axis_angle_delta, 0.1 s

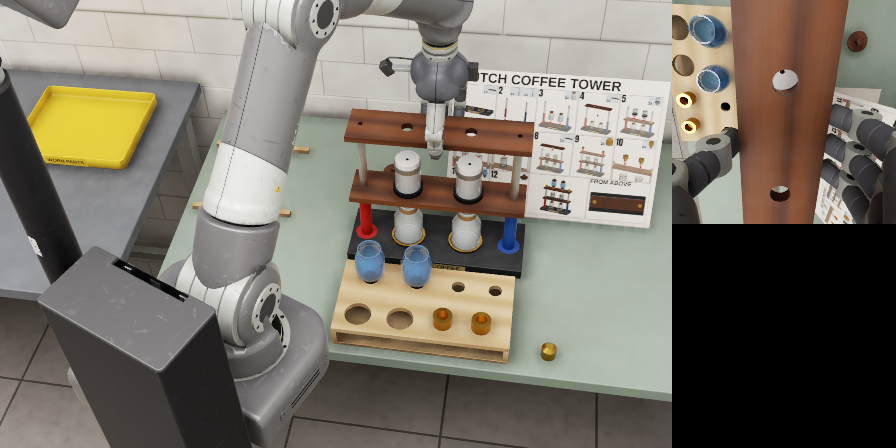R 640 -1 324, 3 1 -100, 92 38 3, 74, tips 0 -51 176, 30 46 178, 0 46 178, -30 47 178. Base. Camera -469 -606 1451, 53 42 -74, 55 -83 -7

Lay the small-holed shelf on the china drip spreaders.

position: 0.0 0.0 -0.4; rotation: 0.71 -0.19 0.67 0.5; gripper: 5.9; thumb: 0.0 2.5 -0.5; index: 0.0 -1.4 -0.2; middle: 0.0 -1.4 -0.2; ring: 0.0 -1.4 -0.2
base: 0.0 0.0 0.0
